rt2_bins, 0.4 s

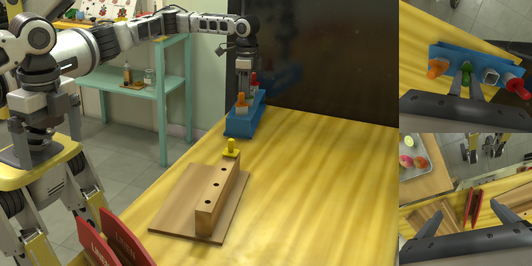R 319 -236 1110, 0 0 -100, 0 100 0, 110. L 373 505 977, 2 1 -100, -24 97 1, 17. Base. Camera 903 -720 1497, -44 78 -45, 87 50 0

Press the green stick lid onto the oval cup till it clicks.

0 128 128 128 128 128 128 0 128 128 137 129 126 128 168 128 128 128
